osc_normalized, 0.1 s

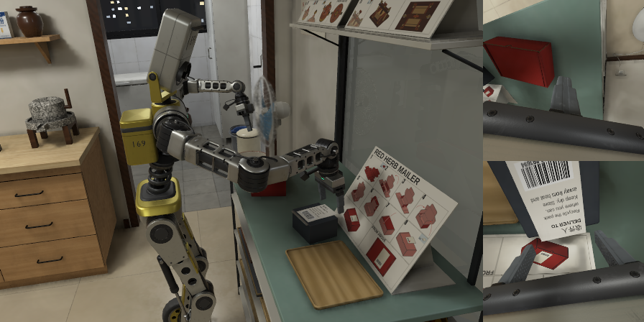R 556 -309 101, 14 3 -99, -17 99 0, 96. L 417 325 191, 14 -38 -91, 50 82 -27, 0. Base. Camera 51 -1357 754, 17 90 -39, 98 -21 -6

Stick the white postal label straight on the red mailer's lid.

[0.000, -0.001, -0.031, 0.000, 0.000, 0.000, -0.68, 0.000, 0.000, 0.000, 0.000, 0.000, 0.000, 1.00, 0.000, 0.000, 0.000]
